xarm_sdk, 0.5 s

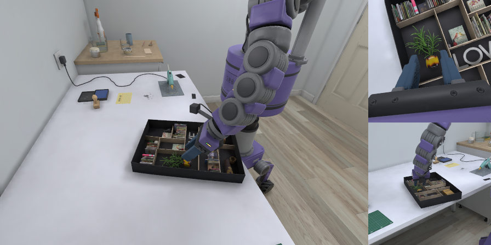R 546 241 806, 42 -40 -82, -69 -72 0, 40. Base. Camera 785 607 1233, -41 -70 -58, -87 49 3
arm.set_servo_cartesian([546.0, 241.4, 805.7, -179.8, -35.2, -43.8])
arm.set_gripper_position(360)
base.move(0.0, 0.0, 0.0)

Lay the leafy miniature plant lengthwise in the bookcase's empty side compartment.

arm.set_servo_cartesian([504.9, 220.9, 885.7, -180.0, -35.2, -43.8])
arm.set_gripper_position(722)
base.move(0.0, 0.1, 0.0)
